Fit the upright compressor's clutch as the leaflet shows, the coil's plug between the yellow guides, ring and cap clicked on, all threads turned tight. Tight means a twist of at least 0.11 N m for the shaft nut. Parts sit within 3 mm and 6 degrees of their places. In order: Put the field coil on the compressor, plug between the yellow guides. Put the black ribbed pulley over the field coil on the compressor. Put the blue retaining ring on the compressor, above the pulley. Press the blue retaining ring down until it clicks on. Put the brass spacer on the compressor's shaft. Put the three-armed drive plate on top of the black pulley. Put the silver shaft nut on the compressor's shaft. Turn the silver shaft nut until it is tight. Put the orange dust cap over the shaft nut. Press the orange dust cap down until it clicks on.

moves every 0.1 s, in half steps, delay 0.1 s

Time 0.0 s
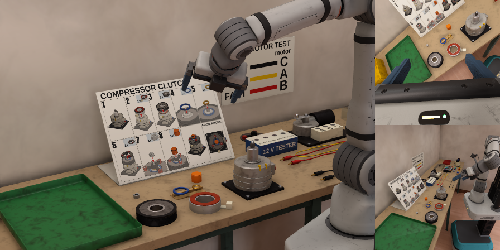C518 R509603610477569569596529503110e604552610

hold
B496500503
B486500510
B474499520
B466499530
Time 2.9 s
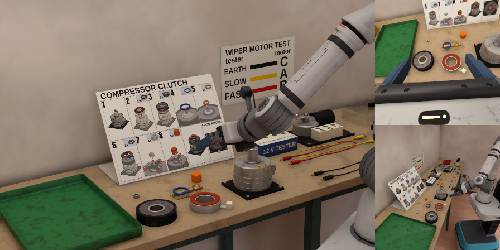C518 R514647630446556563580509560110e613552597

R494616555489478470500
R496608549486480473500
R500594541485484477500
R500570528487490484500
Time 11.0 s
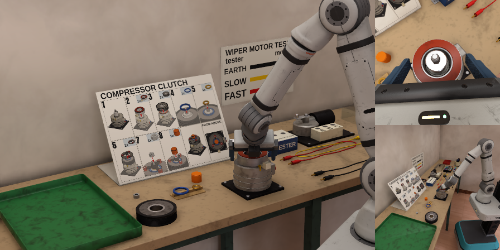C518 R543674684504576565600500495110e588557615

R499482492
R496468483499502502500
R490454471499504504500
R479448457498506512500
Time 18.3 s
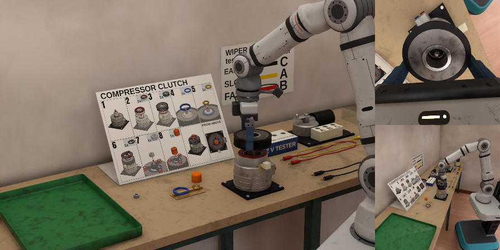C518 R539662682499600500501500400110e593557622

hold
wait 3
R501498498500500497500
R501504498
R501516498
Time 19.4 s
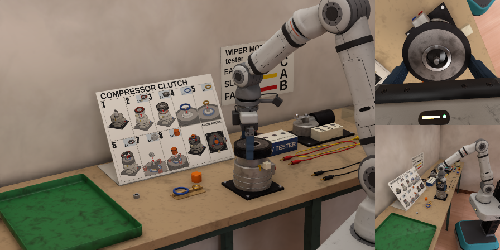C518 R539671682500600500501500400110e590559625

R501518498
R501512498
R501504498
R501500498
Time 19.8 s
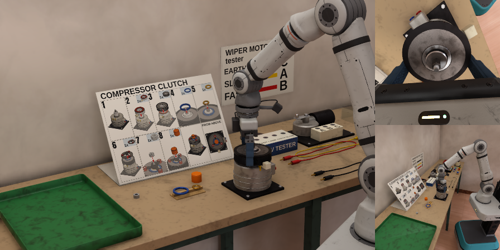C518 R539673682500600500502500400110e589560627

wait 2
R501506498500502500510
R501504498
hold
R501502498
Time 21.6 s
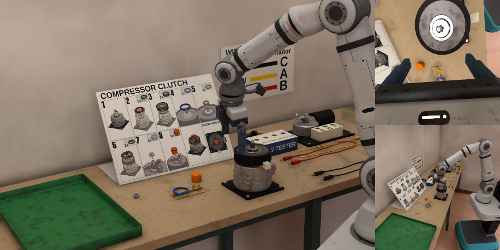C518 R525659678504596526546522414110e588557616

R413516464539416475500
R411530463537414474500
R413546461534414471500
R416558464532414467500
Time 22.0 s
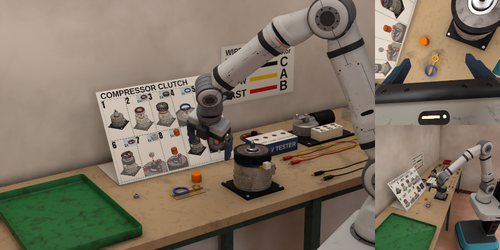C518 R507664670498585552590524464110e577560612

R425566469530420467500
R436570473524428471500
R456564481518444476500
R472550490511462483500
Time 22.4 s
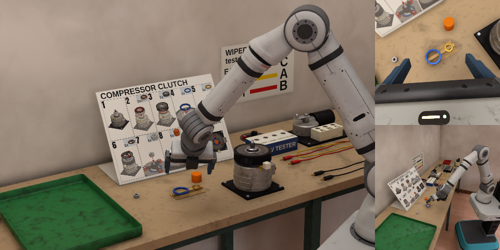C518 R492679665485576563598503520110e563567611

R485532496505478491500
R494514501
R500504503500498500500
hold
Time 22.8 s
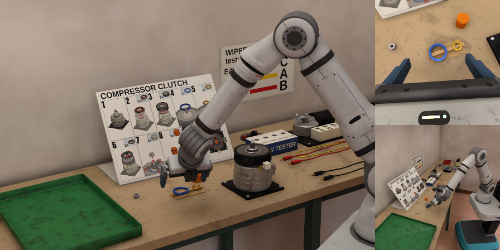C518 R491683664483576563596500527110e560569611

hold
hold
R498508509500500500460
R495518519500500500460
R491530529500500500460
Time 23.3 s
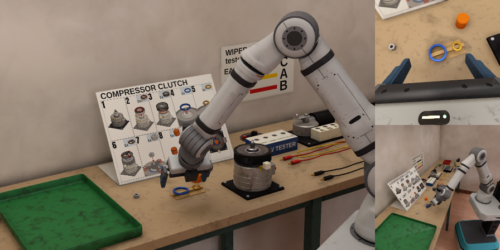C518 R491684666483576563596500527104e559570613

R491534536502500501460
R493532533502500501463
R494526523
R497516513
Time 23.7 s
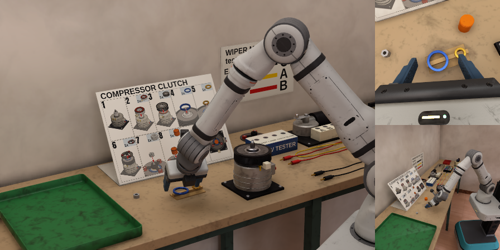C518 R489690672482576563596500527073e554575617

R499508507
hold
hold
hold
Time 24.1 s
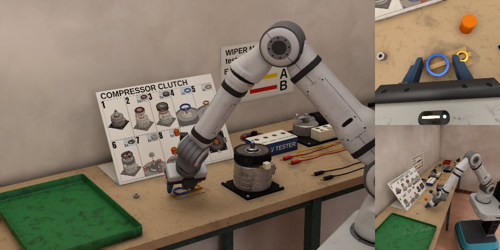C518 R489692674482575563596500527058e553576618

R500500500500500500460
R500500500500500500460
R500500500500500500460
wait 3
R497500500500500500460
R498500499500500500490
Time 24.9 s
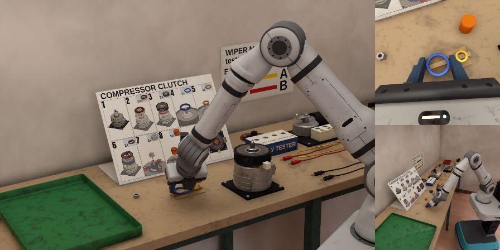C518 R489692673483575563596500527046e553576618

R500498500500500500490
R502492501500500500490
R507476504
R519456505500502500500
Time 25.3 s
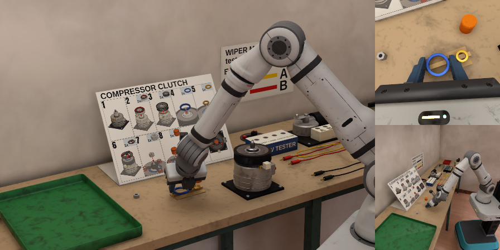C518 R489691674483575563596500527046e555575617

R535436508500504500500
R552420512500506500500
R568410515500506500500
R580408517500506500500
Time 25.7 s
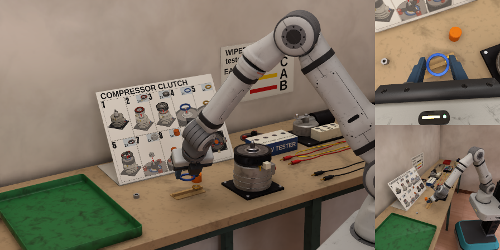C518 R499675676485575564597500523046e569565615

R588412519500506500500
R594420521500508500500
R601432522500508500500
R609446523501508498500
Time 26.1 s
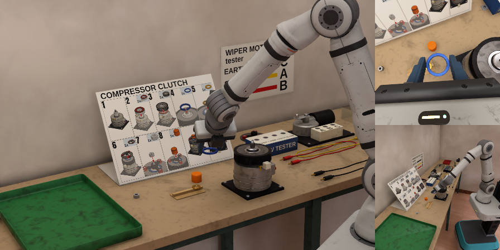C518 R519658680487575564598501519046e590556610

R607462521500506497500
R596480519498506499500
R577494514500506500500
R554504511
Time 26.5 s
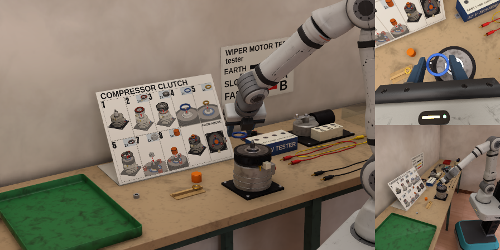C518 R539653683490576565599500515046e605552604

R529506506
R510506503
R503504500
hold
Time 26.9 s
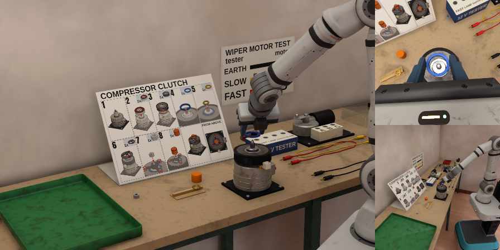C518 R543654684491575565599500514046e606552604

R500500500
hold
hold
R500504500
R500510500
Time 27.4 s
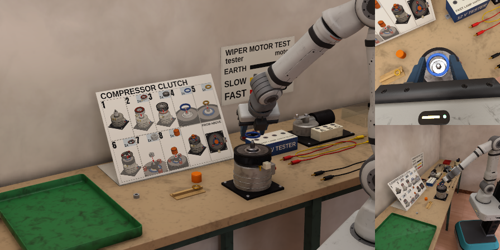C518 R543655684491575565599500514046e606552604

R502518501
R502526501
R500532500
R499534502
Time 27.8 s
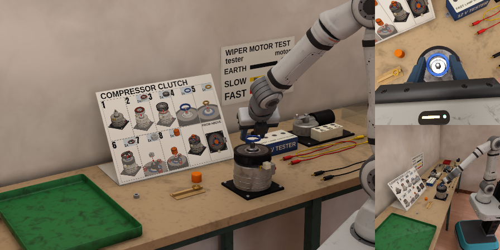C518 R543660684491575565599500514046e603553606

R500530500
R501524498
R500516500
R500510500
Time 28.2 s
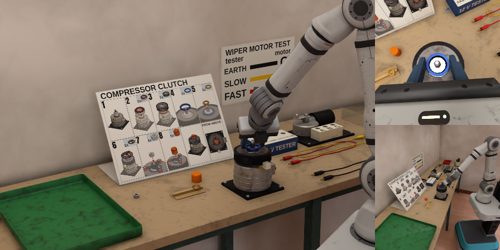C518 R543665684490575565599500514046e599554609

R500506500
hold
hold
R500506500498500499510
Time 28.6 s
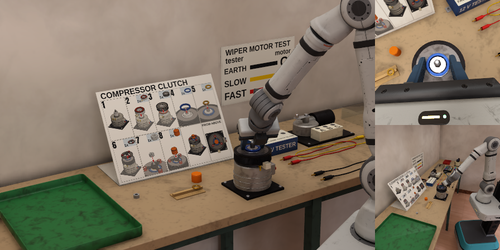C518 R543665684491575565599500514046e599554609

R500506500500500500507
hold
hold
hold
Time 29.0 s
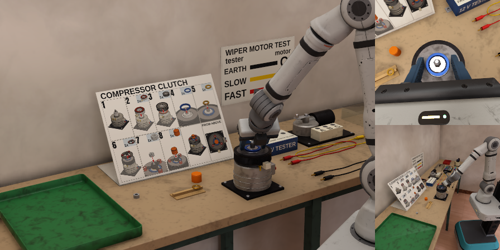C518 R543665684490575566599500514053e599554609

hold
R499502502
R499496502
R499490502
R500486500
R500488500
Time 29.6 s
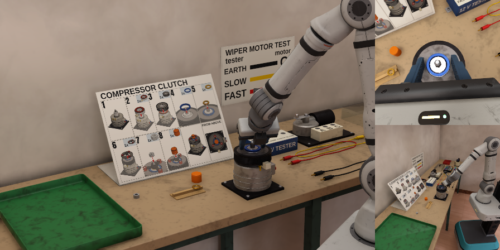C518 R543664684491575565599500514053e600553608

R500494500
hold
hold
R500500500498500499486
hold
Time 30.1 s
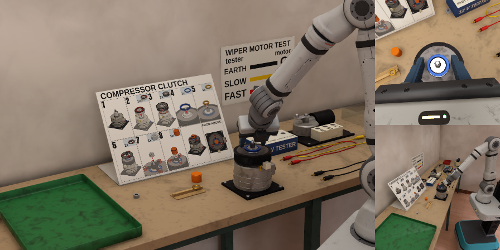C518 R543663684491575565599500514053e601553608

hold
hold
hold
hold
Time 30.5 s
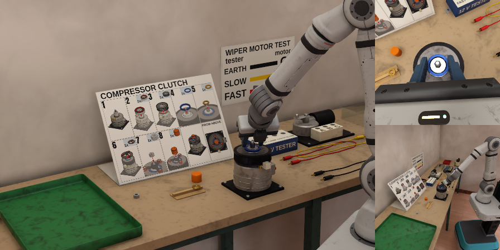C518 R543663684491576565599500514039e601553608

R500504500
R500514500
R500522500
R500528500
R500534500
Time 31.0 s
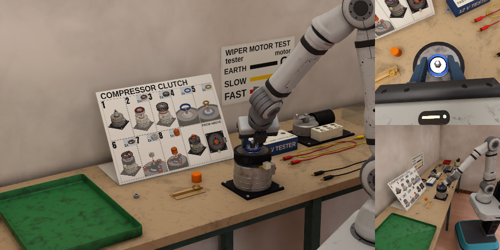C518 R543664684490575566599500514039e599553609

R500538500
R500538500496500499500
hold
R500532500
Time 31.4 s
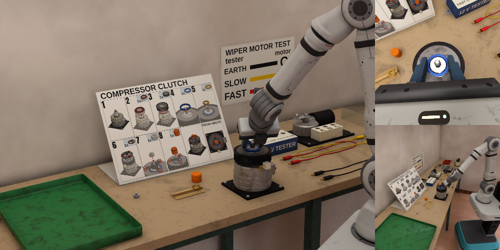C518 R543664684490573568599500514039e599553609

R500522500
R500512500491500498500
R500502500
R500498500
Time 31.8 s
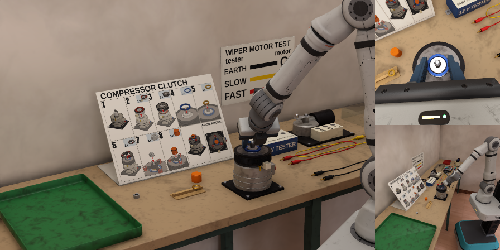C518 R543664684491574566599500514039e600554608

R500496500
hold
hold
hold
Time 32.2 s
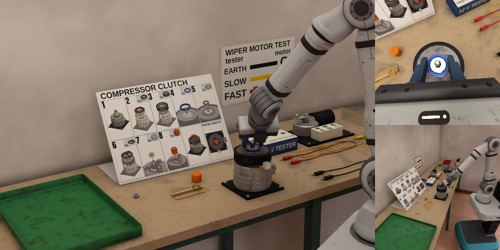C518 R543663684491575565599500514039e600553608

R500500500500500500515
hold
hold
hold
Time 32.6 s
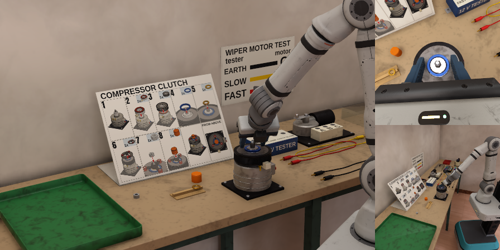C518 R543663684491575565599500514054e600553608

R500502500
R500506500
R500510500
hold
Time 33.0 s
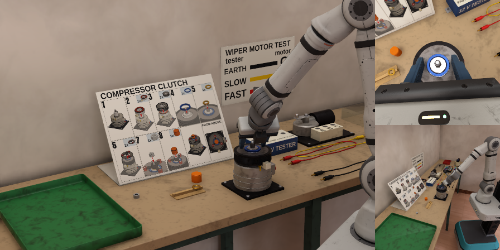C518 R543664684491575565599500514054e600553609

R500504500
hold
hold
hold
R502500501500500500482
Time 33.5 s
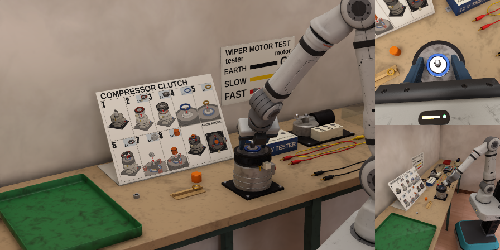C518 R543665684491575565599500514054e599554609

hold
R500500500
hold
hold
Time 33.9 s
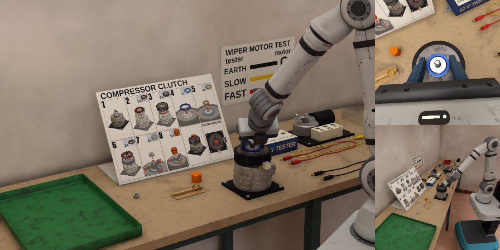C518 R543665684491575565599500514046e599554609

hold
hold
R501498498
R501496498
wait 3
R501496498500500500510
R501496498500500500508
R501498498
hold
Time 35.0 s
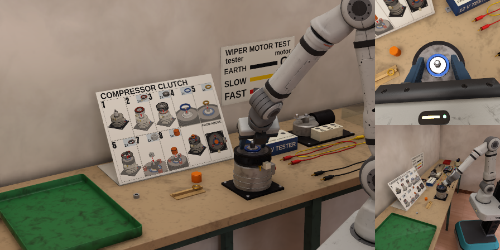C518 R543664684491575565599500514055e600553609

hold
hold
R500496497
R501486493
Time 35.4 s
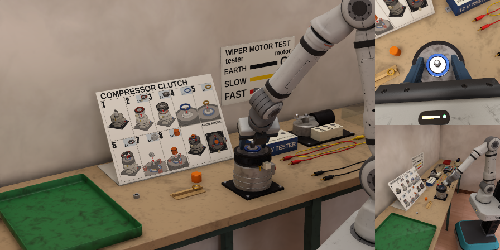C518 R543664684491575565599500514054e600553609

R502468488
R503452484
R495444481500502500500
R480448481
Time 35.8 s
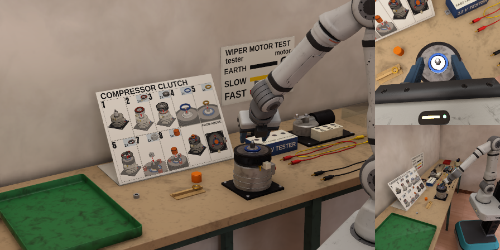C518 R543656681491575565599500514054e606552603

R456466481500504500500
R432492485498508499500
R412524484498510499500
R398554483500512500500
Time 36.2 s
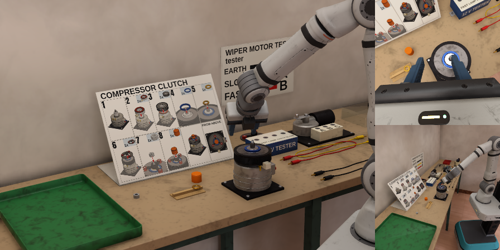C518 R527655677495576565600500508054e599553606

R396576481502512501500
R400588482500514500500
R413592483500512500500
R426590486500510500500
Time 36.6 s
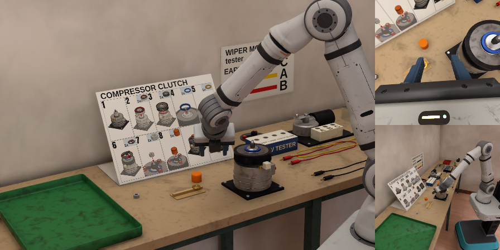C518 R508673674502576565600499498054e572563613

R445576491502508501500
R463558498500506503500
R482536500
R493516502
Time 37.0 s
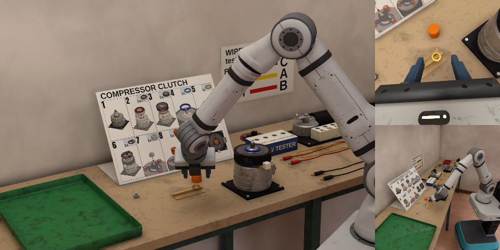C518 R501683673504575566600500494054e558571615

R499504502500500500500
hold
hold
hold
R501508506500500500486
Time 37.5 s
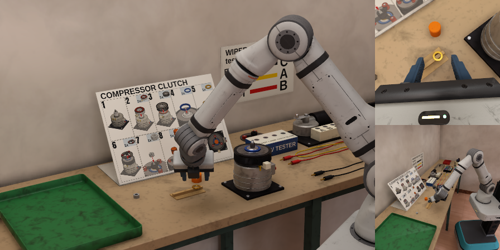C518 R501684673504575566600500494054e558572615

R501518514
R501528524
R501530527
R501530524
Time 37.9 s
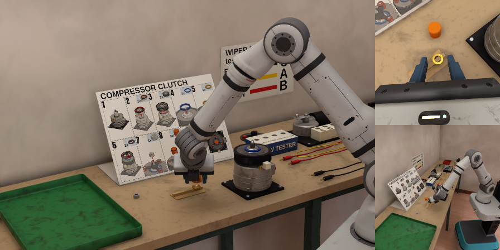C518 R501690678504575566600500494040e555575618

R500522518
R502514510
R502506504
hold
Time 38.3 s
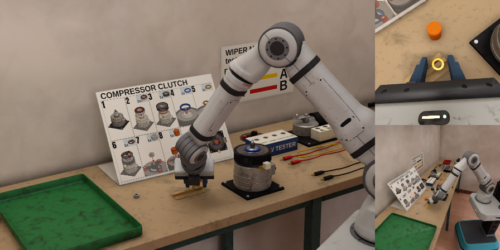C518 R501692680504575566600500494040e553577620

R500500500
hold
hold
R500500500500500500460
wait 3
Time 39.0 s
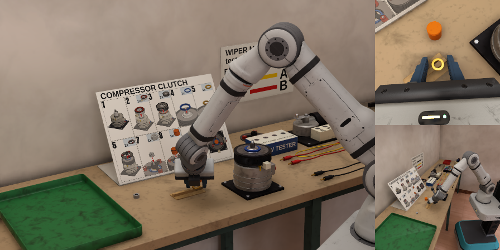C518 R501692680504575566600500494029e553577621

hold
hold
R500498500
R500492500
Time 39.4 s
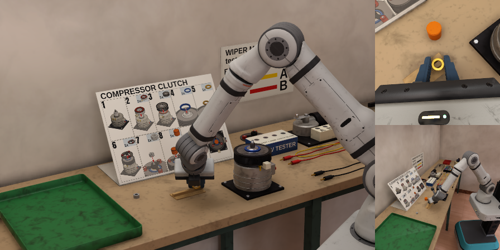C518 R501692680504575566600500494025e553577620

R500478500
R502460501
R509442502500498500500
R520424504500496500500
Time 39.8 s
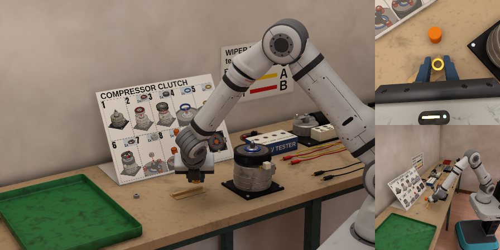C518 R501685680503575566600500495025e558573619

R536412504500494500500
R553406505500492500500
R569410508498490499500
R582416508498488499500
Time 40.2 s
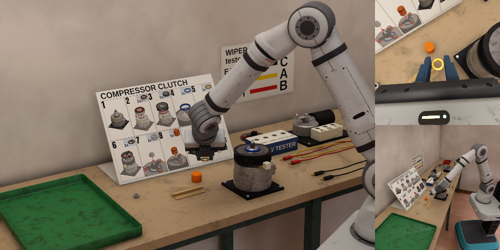C518 R512666681499576566600500501025e575561615

R593428510500488500500
R600442510500488500500
R598462511500488500500
R589482509500490500500
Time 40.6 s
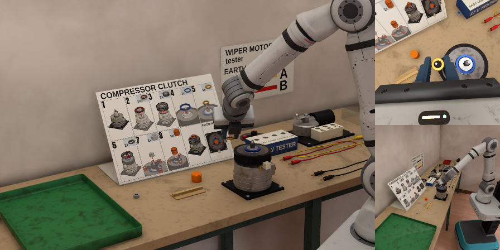C518 R532654683493576565599500510025e598554607

R571498505501494498500
R549506504501496498500
R527508502
R510506500
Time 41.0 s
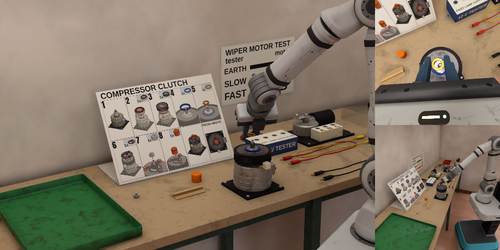C518 R543655684491575565599500514025e606552604

hold
hold
hold
hold
R499502502
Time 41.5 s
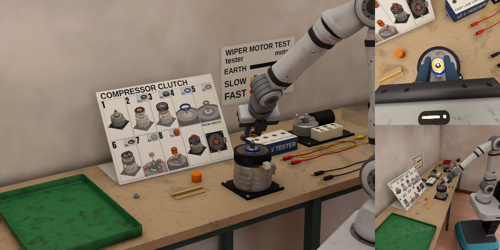C518 R543655684491575565599500514025e606552604

R499508502
R500516503
R500522503
R499526502
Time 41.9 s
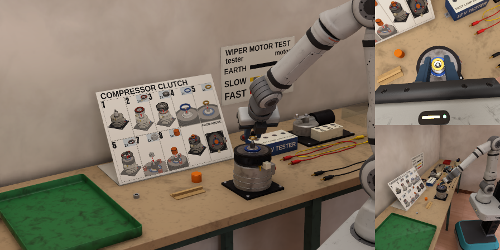C518 R543658684491575565599500514025e604553606

R500528500
R500526500
R500522500
R500514500
